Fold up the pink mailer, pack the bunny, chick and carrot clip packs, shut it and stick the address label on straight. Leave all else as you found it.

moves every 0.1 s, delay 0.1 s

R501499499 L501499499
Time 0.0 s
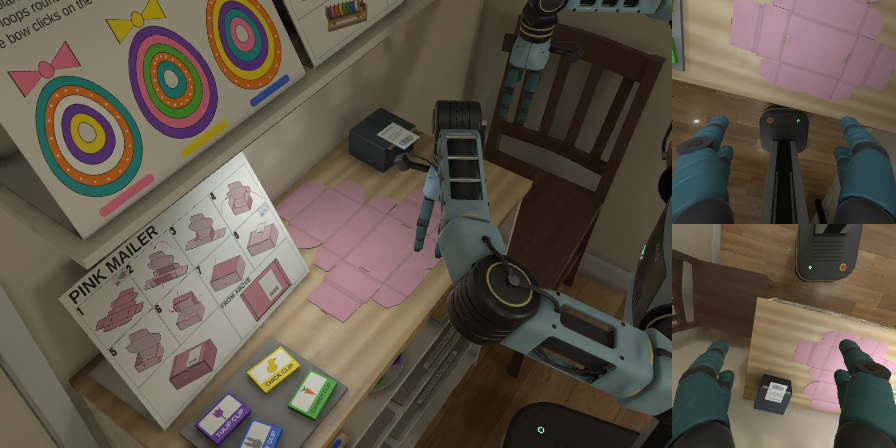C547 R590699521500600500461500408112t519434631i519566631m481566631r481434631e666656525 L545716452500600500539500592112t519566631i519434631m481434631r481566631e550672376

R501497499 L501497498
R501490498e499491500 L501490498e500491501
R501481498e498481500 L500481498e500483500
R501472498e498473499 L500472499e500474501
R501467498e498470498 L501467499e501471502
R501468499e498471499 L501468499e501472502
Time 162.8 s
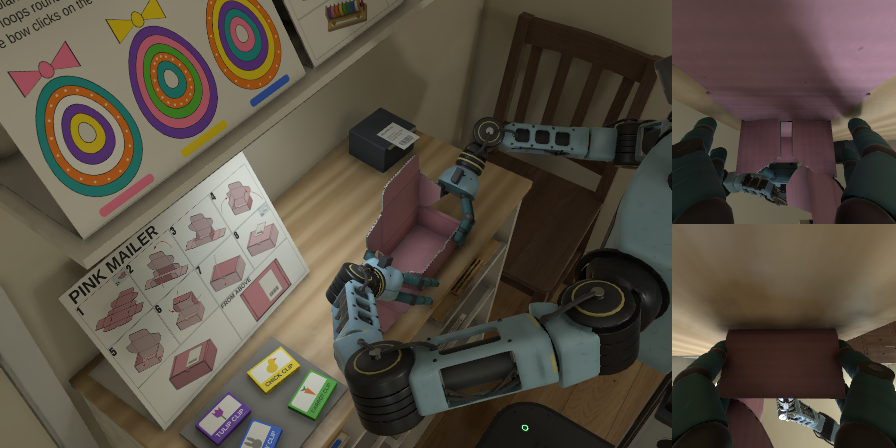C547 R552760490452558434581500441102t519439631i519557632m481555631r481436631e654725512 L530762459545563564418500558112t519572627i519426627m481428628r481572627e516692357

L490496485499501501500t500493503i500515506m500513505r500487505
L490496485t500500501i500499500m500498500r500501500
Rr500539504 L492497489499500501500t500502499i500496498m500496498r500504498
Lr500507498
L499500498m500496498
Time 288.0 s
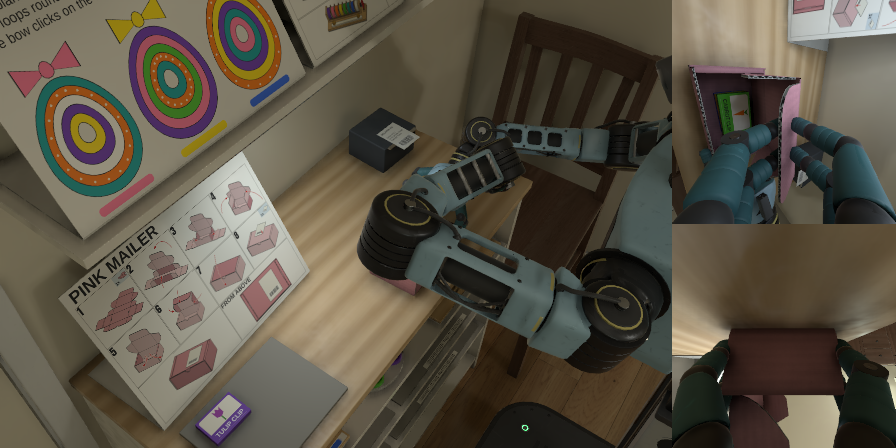C547 R549760489454558433582501443102t519440632i519557633m481558633r481438631e649725512 L536726474448578535436437544000t518513629i519499629m481499629r481513629e520664396

L494494503488500481500
L494494504487500481500
L494494504487500481500
L494495504487500481500
L493495504488500481500
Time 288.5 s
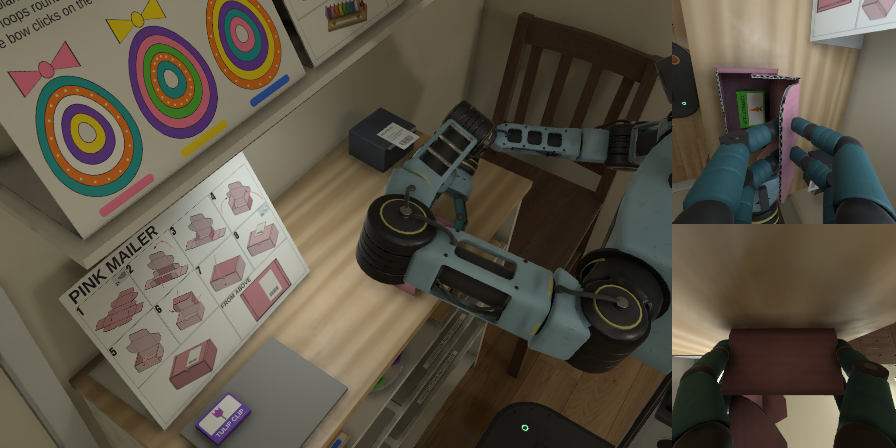C547 R549760489454558433582501443102t519440632i519557633m481558633r481438631e650725512 L534723476470593520423464552000t518513629i519499629m481499629r481513630e519665395

L493495504488500481500
L493496504488500482500
L496497503492501487500
L498499501496501494500t500490496i500516491m500517490r500481491
L503502498502500503500t500497499i500505497m500506497r500493497
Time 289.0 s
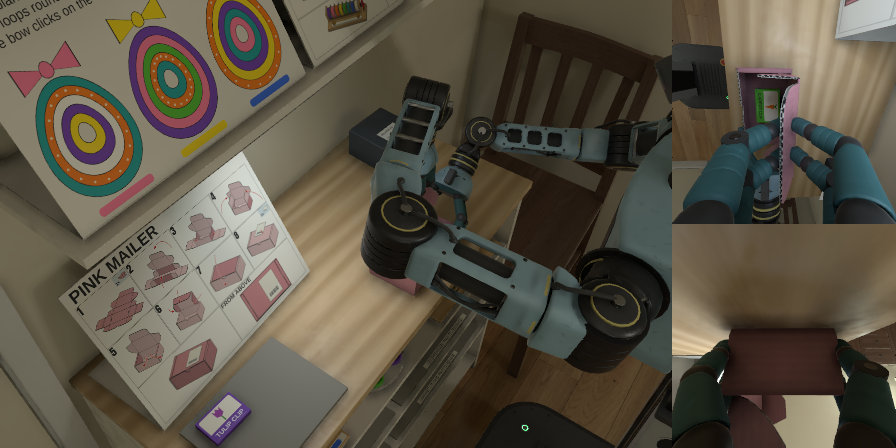C547 R549760489454558433582501443102t519440632i519557633m481558633r481438631e650725512 L532722477494600504417492556000t518513629i519499629m481499629r481513630e521667399

L506505495506500509500t500501500i500499500m500499500r500501500
L508507494508500512500t500503500i500497500m500497500r500503500
L508506494508500512500t500501500i500500499m500500499r500500499
L511499492506500509500t500502500i500499499m500499499r500502500
L514491491503500504500t500509501i500485500m500486500r500509501
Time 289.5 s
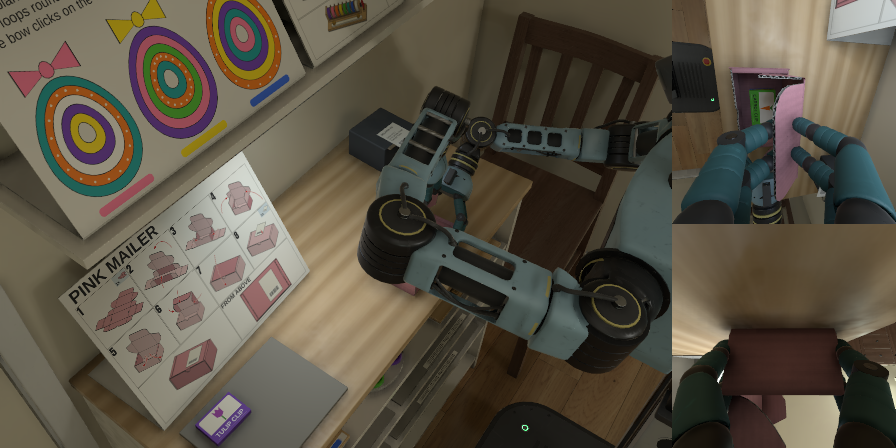C547 R549760489454558433582501443102t519440632i519557633m481558633r481438631e650725512 L534723476481597513419477555004t518516629i519496629m481496630r481515629e520666397

L511483492499500499500t500513502i500478501m500478501r500512502
L505479496497500495500t500509501i500482501m500482501r500508501
L496481502496500493500t500500501i500491501m500491501r500502501
L488487507495500492500r500499500
L483497511495500493500
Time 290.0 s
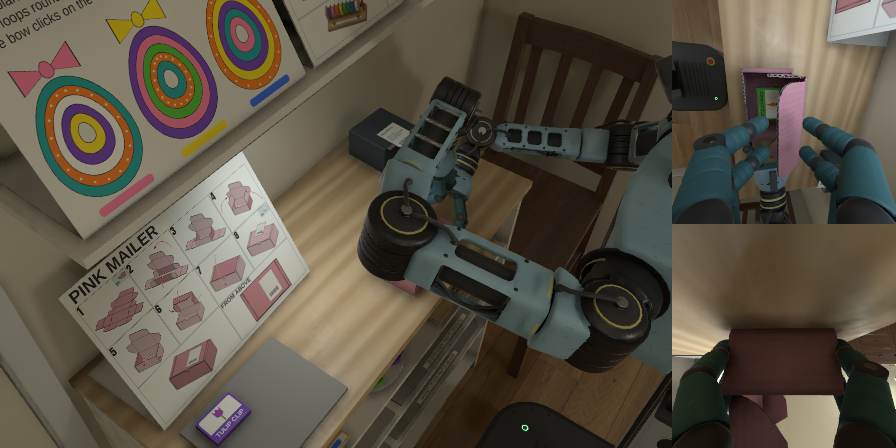C547 R549760489454558433582501443102t519440632i519557633m481558633r481438631e650725512 L537717474484598511419480555034t518526631i519476631m481476631r481525631e520664396

L481504511496500494500
L486506508
hold
Li500501500m500501500
hold
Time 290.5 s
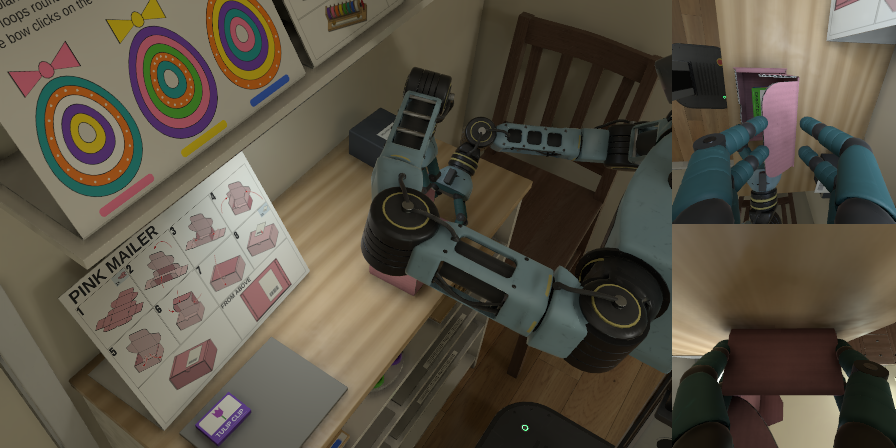C547 R549760489454558433582500443102t519440632i519557633m481558633r481438631e650725512 L531717478491599507418488556032t518524631i519475631m481475631r481524631e521665399

hold
L500499500
L499497501
L497496502i500502500
L496497502i500501500m500502499
L496499501
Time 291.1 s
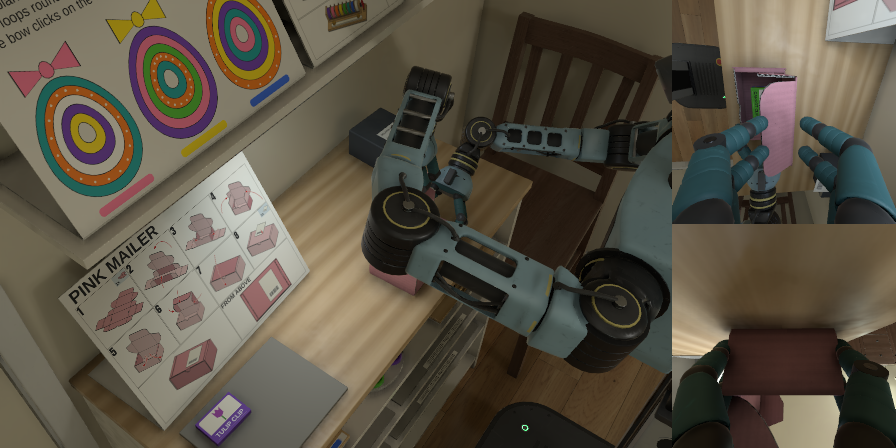C547 R549760489454558433582500443102t519440632i519557633m481558633r481438631e650725512 L531717478490599507418488556032t518524631i519476631m481476631r481524631e521665399

hold
Li500501500
hold
hold
L500495500
L500491500m500502500
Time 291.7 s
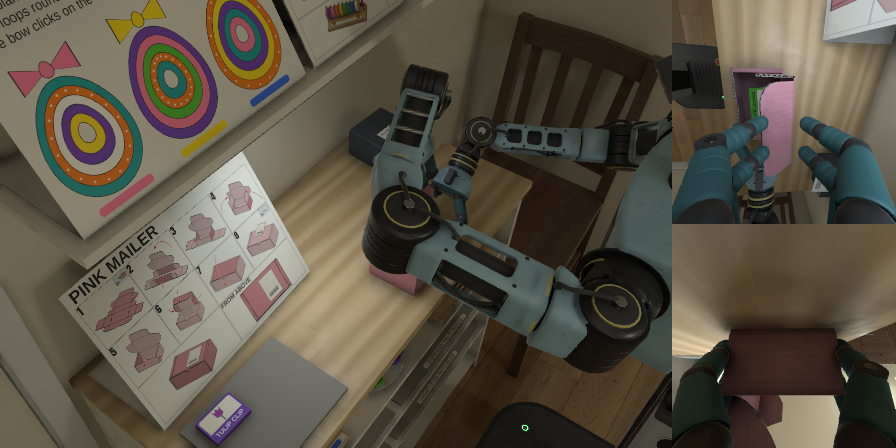C547 R549760489454558433582500443102t519440632i519557633m481558633r481438631e649725512 L530716479490599507418488556032t518524631i519476631m481476631r481524631e521665400

L500491500
Lm500500501
Lm500499500
Lm500499500
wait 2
L502505497500500501500
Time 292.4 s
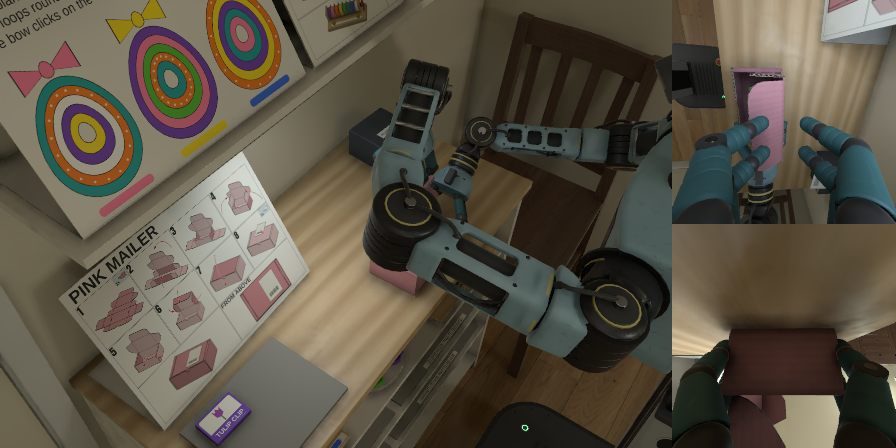C547 R549760489454558433582501443102t519440632i519557633m481558633r481438631e650725512 L530714479490599507418488556031t518524631i519477631m481477631r481524631e522664400

L504510495501500502500t500502500i500498500m500498500r500501500
L505515495
L503516496t500503500i500496500m500496500r500503500
L504518497m500497500
L504519496t500503500i500496500m500496500r500504500
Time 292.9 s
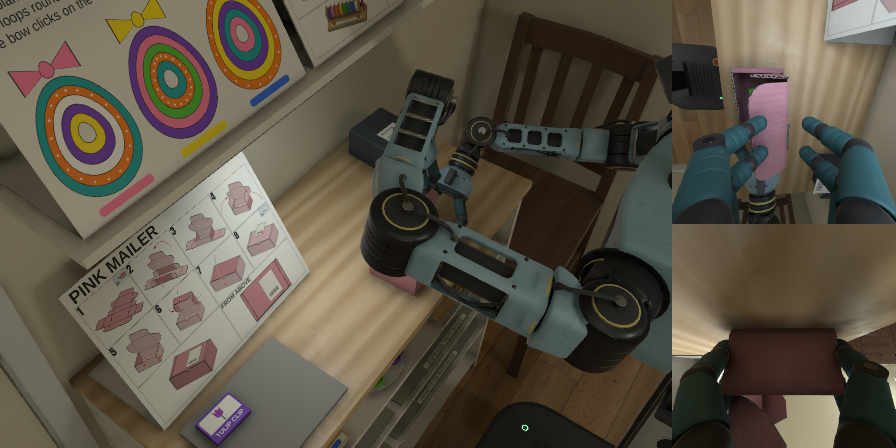C547 R549760489454558433582501443102t519440632i519557633m481558633r481438631e650725512 L531719478488599508418486555036t518526631i519474631m481474631r481526631e521665399

L505520496e499505499
L503520497t500503500i500495500m500497500r500503500
L503519497i500495500
L505517496r500502500
L509517494m500499500
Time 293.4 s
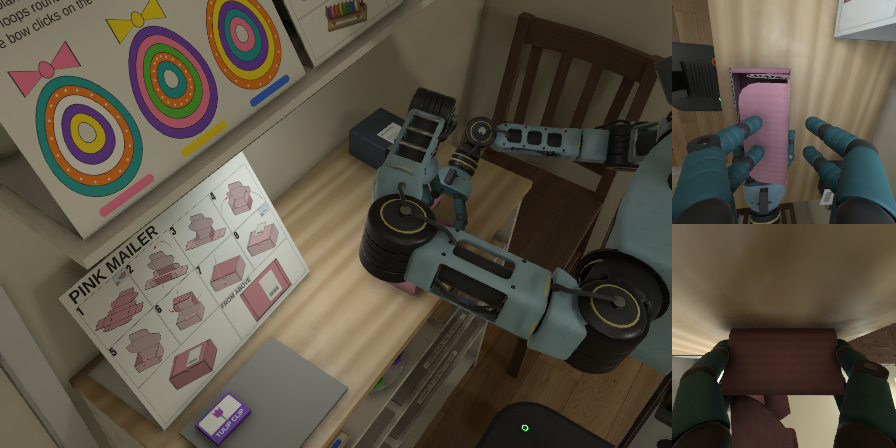C547 R549760489454558433582501443102t519440632i519557633m481558633r481438631e650726512 L533727477488599508418486556045t518530631i519469631m481470631r481530631e520668398

L512518491i500501500
L514520490
L514522490
L513523491500500501500m500499500
L511523492501500502500
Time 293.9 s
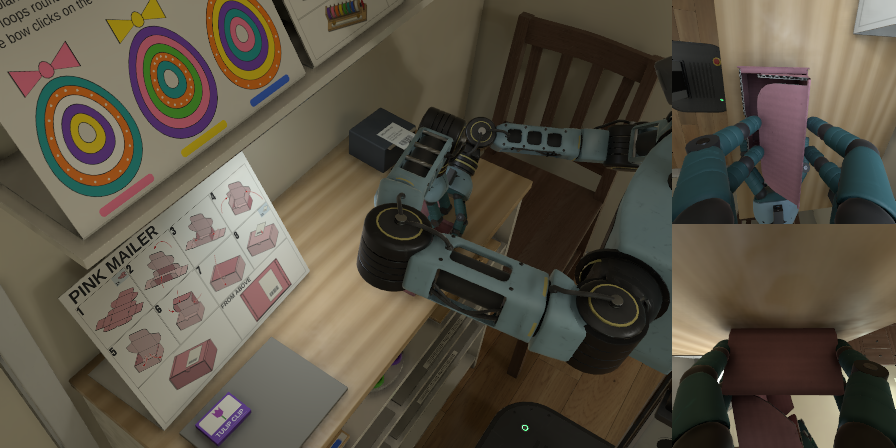C547 R549760489454558433582501443102t519440632i519557633m481558633r481438632e650726512 L537735473488599508418486555046t518531631i519469631m481470631r481531631e519671397

L509522493503500504500m500498501
L507521494504500506500t501500500i500501500m500499501
L506519495506500509500
L506517495507500510500r500499500
L505514496502500503500t500499500i500503500m500502500r500498500
